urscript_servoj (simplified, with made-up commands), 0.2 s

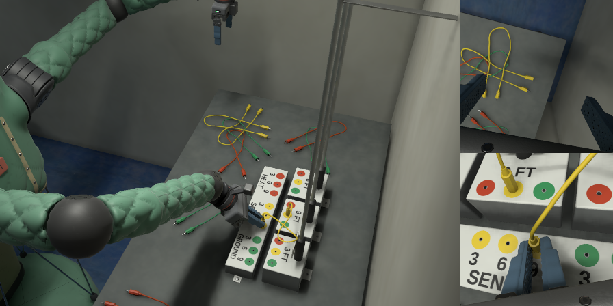R joints 111 10 -125 103 -131 48 99, 829 159 57, 67 23 -70, 33 -94 1, 12. L joints -32 87 59 105 94 -116 14, 539 720 303, 0 0 -100, 0 100 0, 110. Torso joints 509. Base. Camera 1032 -835 1249, -21 71 -68, 95 30 1
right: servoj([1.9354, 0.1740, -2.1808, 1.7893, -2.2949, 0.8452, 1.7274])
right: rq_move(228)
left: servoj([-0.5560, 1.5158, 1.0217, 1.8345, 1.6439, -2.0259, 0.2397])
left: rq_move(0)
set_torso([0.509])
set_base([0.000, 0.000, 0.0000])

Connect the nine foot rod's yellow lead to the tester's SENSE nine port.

right: servoj([1.9350, 0.1725, -2.1813, 1.7911, -2.3041, 0.8517, 1.7320])
right: rq_move(203)
set_base([0.000, 0.000, 0.0002])
